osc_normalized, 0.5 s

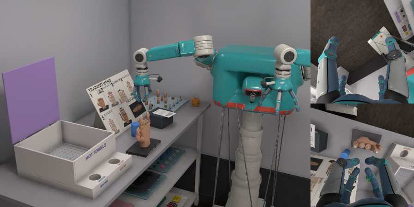R 370 -496 256, 1 -1 -100, 80 -60 1, 22, tips 0 -17 123, 18 0 123, 0 18 123, -18 0 123. L 488 147 350, 0 0 -100, 0 -100 0, 126, tips 0 73 123, 73 0 123, 0 -73 123, -73 0 123. Base. Camera 2021 205 921, -87 -33 -36, -36 93 0

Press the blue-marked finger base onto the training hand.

[-0.710, -0.253, 0.097, 0.000, -0.001, -0.070, 0.65, 0.000, 0.000, 0.000, 0.000, 0.000, 0.000, 0.000, 0.000, 0.000, 0.000, 0.000, 0.000, 0.000, 0.000, 0.000, 0.000, 0.000, 0.000, -1.00, 0.000, 0.000, 0.000, 0.000, 0.000, 0.000, 0.000, 0.000, 0.000, 0.000, 0.000, 0.000, 0.000, 0.000, 0.000]
